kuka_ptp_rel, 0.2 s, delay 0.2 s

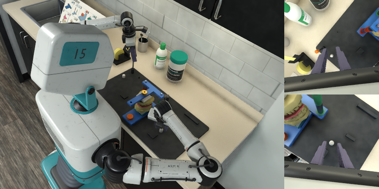R joints 89 44 -88 126 -107 80 55, 427 -106 60, 30 16 -94, 47 -88 0, 36. L joints 109 49 -92 84 -83 92 -4, 558 296 195, 21 -6 -97, -61 -78 -9, 30. Torso joints 376. Base. Camera -187 -547 1073, 49 49 -73, 76 -64 9

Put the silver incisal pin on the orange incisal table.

R: PTP_REL {A1 -0.04, A2 0.02, A3 -0.03, A4 0.01, A5 -0.06, A6 -0.03, A7 0.00}
L: PTP_REL {A1 -0.39, A2 0.68, A3 -1.18, A4 -3.18, A5 -0.24, A6 -2.01, A7 3.45}
